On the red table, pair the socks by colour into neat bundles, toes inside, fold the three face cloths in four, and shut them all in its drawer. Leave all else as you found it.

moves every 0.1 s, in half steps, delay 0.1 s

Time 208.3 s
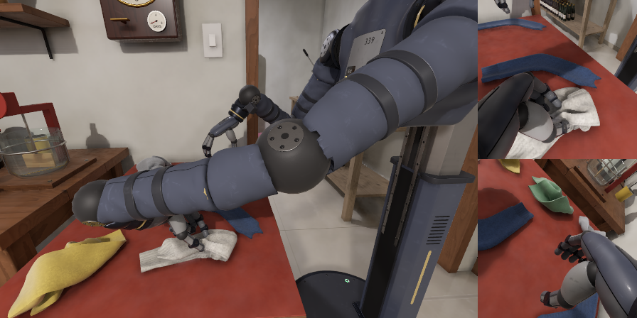C520 R484563430500600500402500480066t515506624i521587625m504587625r488588621l473588610e559549486 L477583349558581492485500401014t515474624i515434626m507456574r490460566l479460560e516523317

hold
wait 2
Lt501503500i500497500
hold
Lt500503500
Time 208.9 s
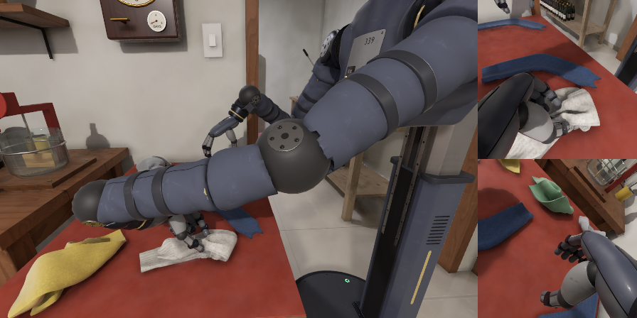C520 R484563430500600500402500480066t515506624i521587625m504587625r488588621l473588610e559549486 L477583349558581492485500401018t515476624i515430626m507456574r490460566l479460560e516523317

hold
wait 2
Lt500503500i500497500
hold
hold
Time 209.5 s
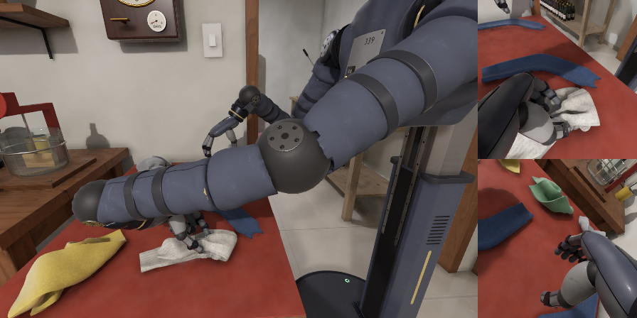C520 R484563430500600500402500480066t515506624i521587625m504587625r488588621l473588610e559549486 L477583349558581492485500401024t515480624i515426626m507456574r490460566l479460560e516523317

hold
Lt500503500i500497500
hold
hold
hold
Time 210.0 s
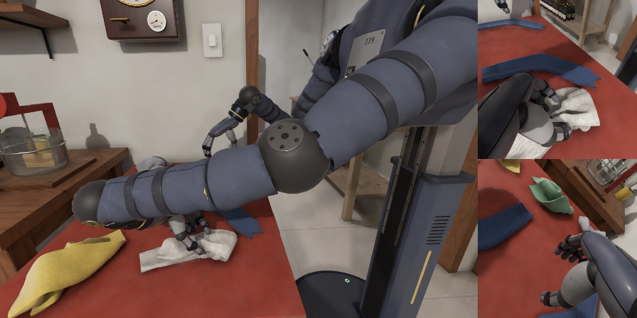C520 R484563430500600500402500480066t515506624i521587625m504587625r488588621l473588610e559549486 L477583349558581492485500401029t515484624i515423626m507456574r490460566l479460560e516523317

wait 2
L498490500500500504500t500501500i500499500
L498478498500500508500t500503500i500497500
L496462494501498516500t500505500i500495500
L496452492503494522500
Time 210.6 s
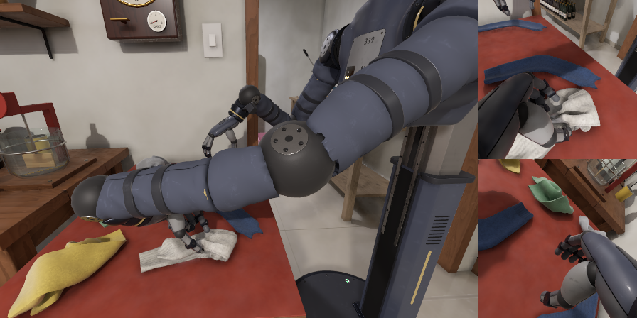C520 R484563431500600500402500480066t515506624i521587625m504587625r488588621l473588610e559549486 L477580349555583492485499401032t515485624i515421626m507456574r490460566l479460560e518524311

L491454490503490522500
L491466488503488520500
L489474485501484518500
L489478483501478516500
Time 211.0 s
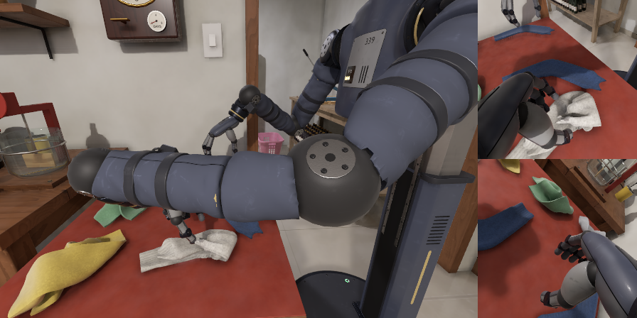C520 R484563430500600500402500480066t515506624i521587625m504587625r488588621l473588610e559549486 L475571347541591497493500400036t515488624i515418626m507456574r490460566l479460560e524525299

L489480483501474516500
L489482481499472516500e533498452
L491484480499468514500
L491486480499466512500
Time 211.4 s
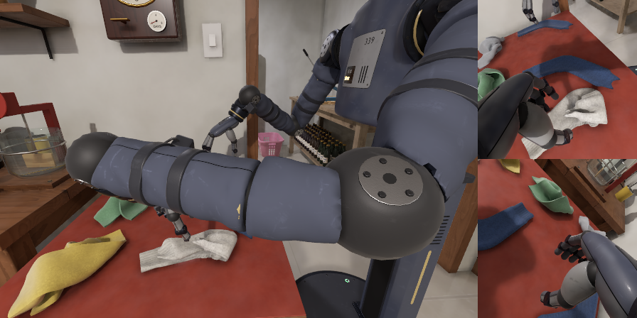C520 R484563430500600500402500480066t515506624i521587625m504587625r488588621l473588610e559549486 L471567344530595503512499401036t515488624i515418626m507456574r490460566l479460560e531525289

L489488481499464510500
L489490479497464510500
L489492479497464510500
L491494480497464510500
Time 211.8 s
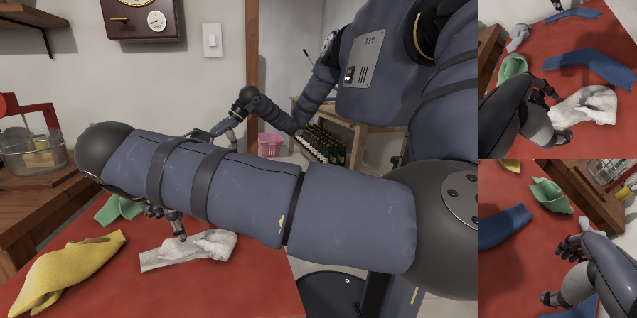C520 R484563430500600500402500480066t515506624i521587625m504587625r488588621l473588610e559550486 L469565339521598508538499407037t515488624i515418626m507456574r490460566l479460560e539525282

L491494482496462508500
L491496484494464508500
L489498485494466506500
L489500487494468506500
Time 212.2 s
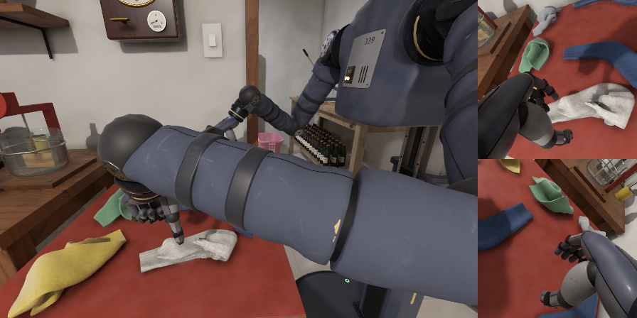C520 R484563430500600500402500480066t515506624i521587625m504587625r488588621l473588610e559550486 L466564336512599509561500421037t515488624i515418626m507456574r490460566l479460560e545525277

L489500487494468506500
L491500488494468506500
L491500488494468504500
L491500488494468504500
